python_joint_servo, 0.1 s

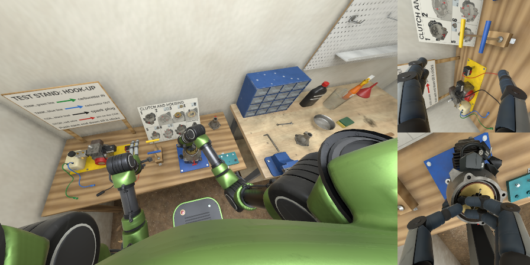R joints -22 3 102 28 -80 127, 478 -21 966, 4 -7 -100, -26 -96 5, 2, tips 0 -10 130, 12 11 132, -12 7 130. L joints 4 -18 136 0 -108 0, 447 248 1077, 76 5 -64, -64 -5 -76, 126, tips 0 75 145, 12 -74 147, -12 -74 147. Torso joints 772. Base. Head -12 58. Camera 99 -14 1764, 52 -11 -85, -21 -98 0
right.servo_j([-0.377, 0.051, 1.779, 0.481, -1.394, 2.210])
right.gripper.move(0.002)
right.move_thumb(0.000, -0.010, 0.130)
right.move_index(0.012, 0.011, 0.132)
right.move_middle(-0.012, 0.007, 0.130)
left.servo_j([0.074, -0.309, 2.376, 0.002, -1.893, -0.005])
left.gripper.move(0.126)
left.move_thumb(0.000, 0.075, 0.145)
left.move_index(0.012, -0.074, 0.147)
left.move_middle(-0.012, -0.074, 0.147)
torso.move(0.772)
base.move(0.000, 0.000, 0.000)
head.move(-0.208, 1.014)

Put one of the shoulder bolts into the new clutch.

right.servo_j([-0.376, 0.053, 1.786, 0.481, -1.403, 2.214])
right.gripper.move(0.000)
right.move_thumb(0.000, -0.008, 0.128)
right.move_index(0.012, 0.006, 0.129)
right.move_middle(-0.012, 0.008, 0.130)
